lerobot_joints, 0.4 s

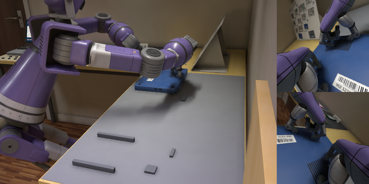R joints 107 26 -71 61 104 -66 -54, 631 -57 22, 1 8 -100, 17 98 8, 27, tips 16 18 106, 16 76 108, 6 44 75, -10 40 66. L joints 125 24 -104 111 45 -84 104, 546 25 22, 8 1 -100, -98 -18 -8, 27, tips 16 -18 106, 16 -76 108, 6 -44 74, -10 -40 66. Torso joints 313. Base. Camera -85 -1199 514, 37 84 -39, 90 -42 -5
{"right_j1.pos": 107.4, "right_j2.pos": 26.3, "right_j3.pos": -70.8, "right_j4.pos": 61.2, "right_j5.pos": 104.1, "right_j6.pos": -66.4, "right_j7.pos": -54.4, "right_grip.pos": 28, "right_thumb_x.pos": 15.9, "right_thumb_y.pos": 17.6, "right_thumb_z.pos": 106.3, "right_index_x.pos": 16.1, "right_index_y.pos": 75.9, "right_index_z.pos": 107.6, "right_middle_x.pos": 5.9, "right_middle_y.pos": 43.8, "right_middle_z.pos": 74.6, "right_ring_x.pos": -9.8, "right_ring_y.pos": 40.4, "right_ring_z.pos": 66.2, "left_j1.pos": 125.3, "left_j2.pos": 24.4, "left_j3.pos": -104.5, "left_j4.pos": 110.6, "left_j5.pos": 45.0, "left_j6.pos": -84.2, "left_j7.pos": 104.3, "left_grip.pos": 28, "left_thumb_x.pos": 15.6, "left_thumb_y.pos": -18.0, "left_thumb_z.pos": 106.4, "left_index_x.pos": 16.3, "left_index_y.pos": -76.3, "left_index_z.pos": 107.6, "left_middle_x.pos": 6.1, "left_middle_y.pos": -43.5, "left_middle_z.pos": 74.3, "left_ring_x.pos": -10.0, "left_ring_y.pos": -40.1, "left_ring_z.pos": 65.8, "t1.pos": 312.8, "forward.pos": 0.0, "left.pos": 0.0, "turn_left.pos": 0.0}

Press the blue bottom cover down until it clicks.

{"right_j1.pos": 106.3, "right_j2.pos": 25.3, "right_j3.pos": -70.7, "right_j4.pos": 59.1, "right_j5.pos": 104.1, "right_j6.pos": -66.1, "right_j7.pos": -56.1, "right_grip.pos": 29, "right_thumb_x.pos": 16.3, "right_thumb_y.pos": 16.9, "right_thumb_z.pos": 106.2, "right_index_x.pos": 16.1, "right_index_y.pos": 75.9, "right_index_z.pos": 107.6, "right_middle_x.pos": 5.9, "right_middle_y.pos": 43.8, "right_middle_z.pos": 74.6, "right_ring_x.pos": -9.6, "right_ring_y.pos": 39.9, "right_ring_z.pos": 66.7, "left_j1.pos": 123.9, "left_j2.pos": 24.2, "left_j3.pos": -105.3, "left_j4.pos": 109.5, "left_j5.pos": 43.5, "left_j6.pos": -83.3, "left_j7.pos": 104.5, "left_grip.pos": 29, "left_thumb_x.pos": 16.1, "left_thumb_y.pos": -17.5, "left_thumb_z.pos": 106.7, "left_index_x.pos": 16.1, "left_index_y.pos": -76.2, "left_index_z.pos": 107.9, "left_middle_x.pos": 6.1, "left_middle_y.pos": -43.6, "left_middle_z.pos": 74.7, "left_ring_x.pos": -9.9, "left_ring_y.pos": -40.1, "left_ring_z.pos": 66.2, "t1.pos": 312.3, "forward.pos": 0.1, "left.pos": 0.0, "turn_left.pos": 0.0}
